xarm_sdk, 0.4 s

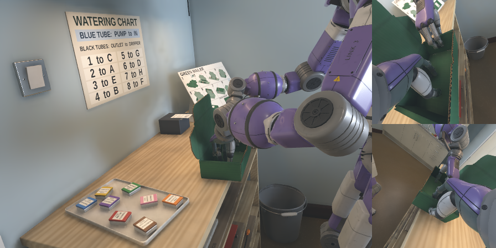R 391 -62 857, 1 15 -99, -2 99 15, 15, tips 15 35 123, 23 65 125, 6 65 125, -10 41 61. L 395 84 838, 1 0 -100, -55 83 0, 39, tips 16 -21 124, 24 -75 125, 6 -75 125, -10 -41 60. Base. Camera 173 869 1241, 39 -87 -30, -92 -37 -11
right.set_servo_cartesian([391.5, -62.4, 857.3, 171.4, 0.5, -178.7])
right.set_gripper_position(136)
right.move_thumb(15.3, 35.0, 122.9)
right.move_index(23.2, 65.3, 125.2)
right.move_middle(6.0, 65.5, 124.7)
right.move_ring(-10.0, 41.0, 61.4)
left.set_servo_cartesian([394.5, 83.9, 837.6, -179.9, 0.3, -146.6])
left.set_gripper_position(347)
left.move_thumb(15.8, -20.7, 123.8)
left.move_index(23.8, -74.7, 124.8)
left.move_middle(6.2, -75.2, 124.6)
left.move_ring(-10.2, -41.1, 59.9)
base.move(0.0, 0.0, 0.0)

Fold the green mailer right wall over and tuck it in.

right.set_servo_cartesian([390.1, -62.9, 858.2, 165.8, 0.0, -178.6])
right.set_gripper_position(1)
right.move_thumb(17.2, 51.0, 117.9)
right.move_index(22.1, 56.0, 123.1)
right.move_middle(6.4, 57.2, 121.7)
right.move_ring(-10.0, 41.1, 60.5)
left.set_servo_cartesian([389.6, 86.5, 826.6, -179.9, -0.1, -147.1])
left.set_gripper_position(413)
left.move_thumb(14.7, -15.3, 124.0)
left.move_index(23.8, -77.7, 125.8)
left.move_middle(6.2, -77.0, 125.6)
left.move_ring(-10.2, -40.1, 65.9)
base.move(0.1, 0.1, 0.0)
